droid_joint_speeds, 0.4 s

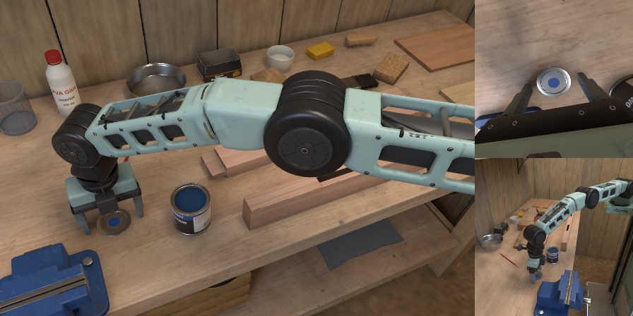R joints -52 84 3 30 -3 66 54, 650 444 12, 0 0 -100, 0 -100 0, 90. Torso joints 795. Camera 154 425 678, 61 -29 -74, -40 -92 3

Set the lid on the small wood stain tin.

[0.00, 0.01, 0.00, -0.01, 0.00, 0.01, 0.00, 0.46, 0.000]
